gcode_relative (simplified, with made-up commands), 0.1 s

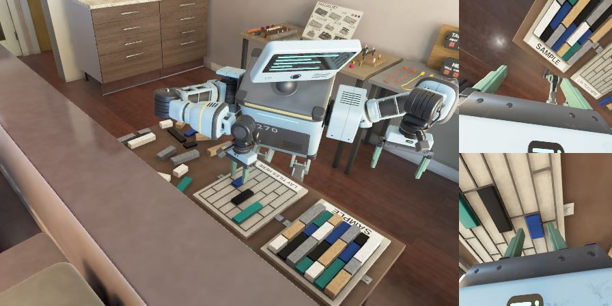R 429 -67 47, 0 0 -100, -42 -91 0, 46. L 453 411 260, 0 0 -100, 0 -100 0, 110. Base. Camera 1373 210 842, -77 -26 -58, -36 93 6

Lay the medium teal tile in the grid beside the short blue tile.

T1 G91 G1 X5.5 Y-13.9 Z12.5 A0.0 B-0.1 C1.5 S46.2
